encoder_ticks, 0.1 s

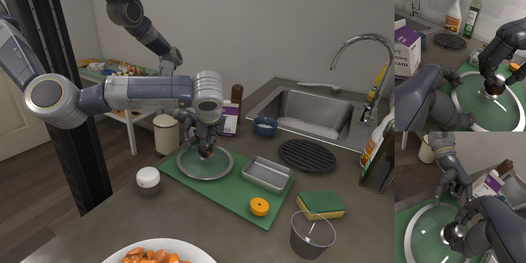R joints -5 63 -54 41 82 -82 -79, 514 89 86, 0 0 -100, -41 91 0, 32, tips 15 23 124, 24 69 125, 6 70 125, -10 40 60, -21 40 54. L joints 83 44 -138 106 -42 -49 153, 463 143 37, 57 -55 -61, -74 -67 -8, 61, tips 19 -10 124, 23 -86 125, 9 -87 125, -10 -41 64, -21 -39 58. Torso joints 711. Base. Camera 806 -385 461, -48 71 -52, 82 57 2
1989,2770,1433,2519,2985,1109,1150,32,15,23,124,24,69,125,6,70,125,-10,40,60,-21,40,54,2987,2554,478,3252,1575,1490,3790,61,19,-10,124,23,-86,125,9,-87,125,-10,-41,64,-21,-39,58,711,0,0,2048

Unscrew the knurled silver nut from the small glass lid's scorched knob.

2076,2696,1404,2714,2873,1231,1468,32,15,23,124,24,70,125,7,71,125,-10,40,63,-22,40,56,2983,2553,480,3244,1586,1494,3787,63,15,-9,124,23,-85,125,6,-86,126,-10,-41,63,-21,-39,58,710,0,0,2048
